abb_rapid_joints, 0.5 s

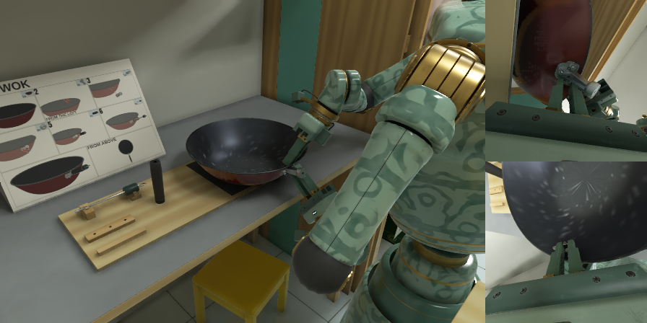R joints 58 1 -76 116 67 -114 -48, 364 134 99, 36 42 -84, 9 -91 -41, 8. L joints 27 41 -95 103 31 112 4, 341 138 76, 80 -22 56, -50 26 82, 12. Torso joints 287. Base. Camera 24 830 537, 49 -71 -50, -82 -57 1
T_ROB_R: MoveAbsJ [58.0,1.0,-76.5,115.8,66.6,-114.3,-48.1], vmax, fine, tool0;
T_ROB_R: g_MoveTo 8.4;
T_ROB_L: MoveAbsJ [26.8,40.8,-95.3,102.8,31.0,111.8,3.6], vmax, fine, tool0;
T_ROB_L: g_MoveTo 12.0;
Set_torso [286.6];
Set_base [0.0,0.0,0.0];

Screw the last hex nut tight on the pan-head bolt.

T_ROB_R: MoveAbsJ [58.0,1.1,-76.5,115.8,66.7,-114.3,-48.1], vmax, fine, tool0;
T_ROB_R: g_MoveTo 5.5;
T_ROB_L: MoveAbsJ [21.0,40.4,-87.5,102.4,30.9,105.9,-18.5], vmax, fine, tool0;
T_ROB_L: g_MoveTo 0.0;
Set_base [-0.2,0.0,0.0];
